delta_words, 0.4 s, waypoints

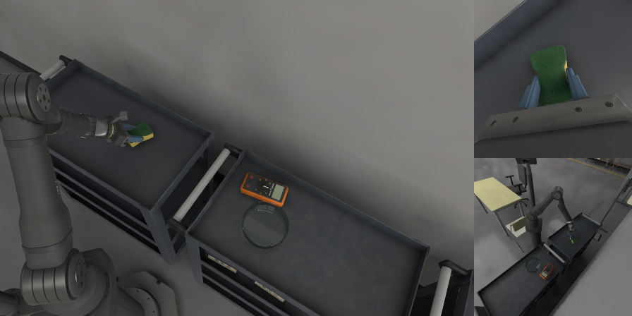R -319 1078 749, 56 73 40, 58 0 -81, 49. Camera 1102, 5 85 52, 100 -6 0

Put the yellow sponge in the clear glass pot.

R left 26 away 49 tipaway 0 close 1
